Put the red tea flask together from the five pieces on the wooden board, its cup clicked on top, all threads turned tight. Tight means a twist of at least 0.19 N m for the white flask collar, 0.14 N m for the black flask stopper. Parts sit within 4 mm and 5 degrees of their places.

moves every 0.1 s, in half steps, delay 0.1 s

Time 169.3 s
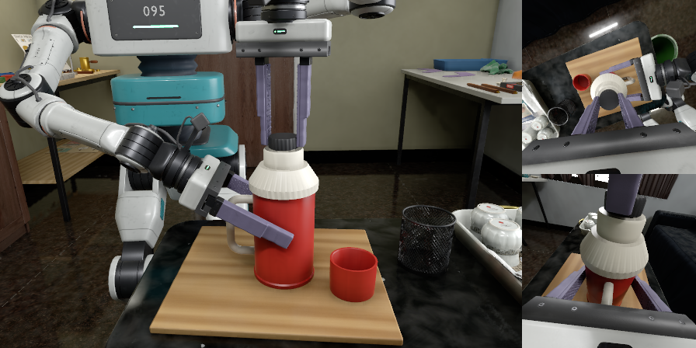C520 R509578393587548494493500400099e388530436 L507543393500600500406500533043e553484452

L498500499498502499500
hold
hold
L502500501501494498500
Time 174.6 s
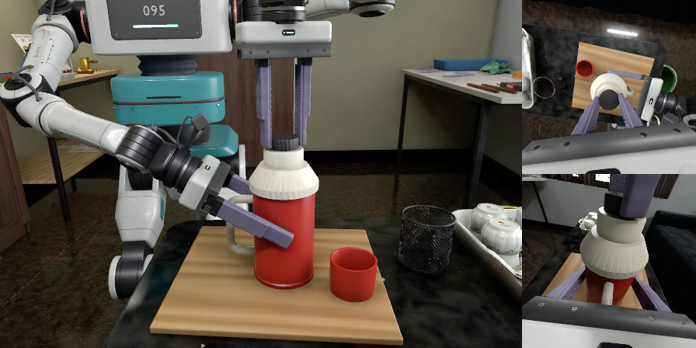C520 R509578393587549495494500400099e388530436 L507544393500600500401500484043e553484452

L498500499500570500500
L500500500498542499500
L500500500498522499500
hold
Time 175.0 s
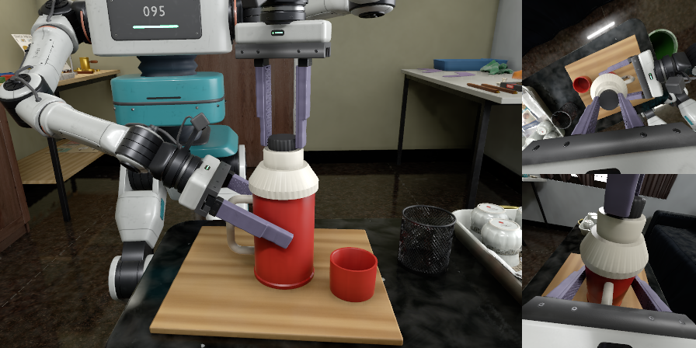C520 R509578393587548493492500400099e388530435 L507544393500600500406501535043e553484452

hold
L499500502500506500523
hold
hold
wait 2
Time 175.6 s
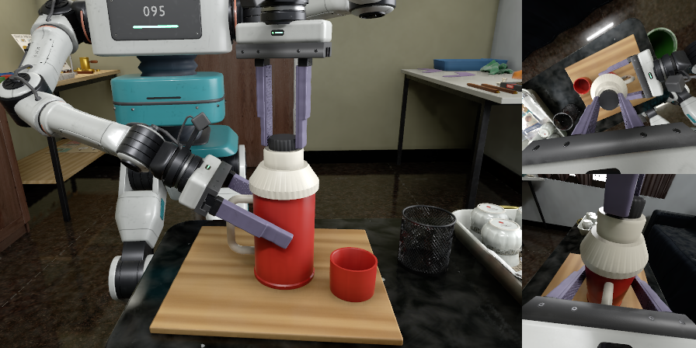C520 R509578393587548492491500400099e387530435 L507544393500600499407501537043e553484452

hold
L501496498
L503478499500498500500
L507458500497494501500
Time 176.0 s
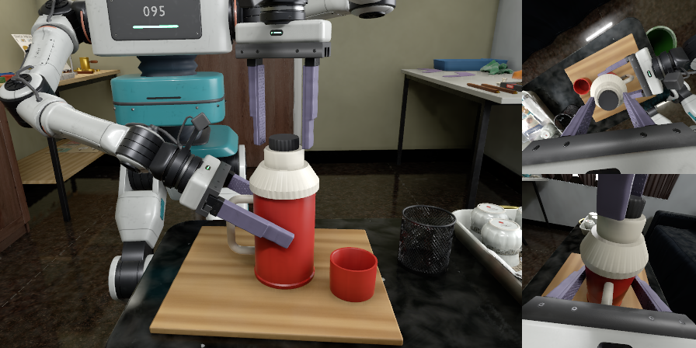C520 R510578393587549495494500400099e388530436 L507543393500600499408501539066e553484452

L525450497488490500500
L545456496481488500504
R497496501 L568470494471486500500
R494490501 L583492489461486501510e569512589
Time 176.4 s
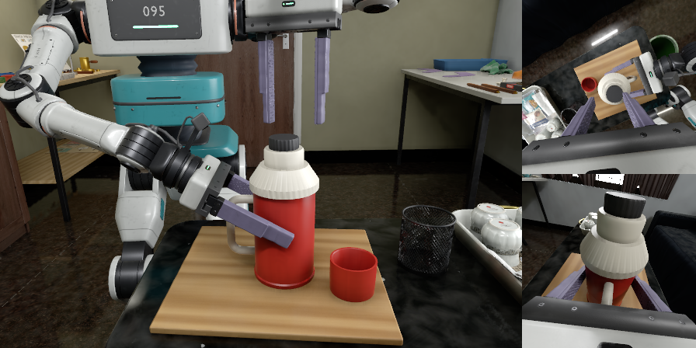C520 R510578393587548495494500400099e388530436 L512534393501600491406503533066e557481457

R487488501 L582526486454486501500
R481486500 L571556486453484503514
R474492500 L555576485452484505500
R471494500 L539584484451486506506
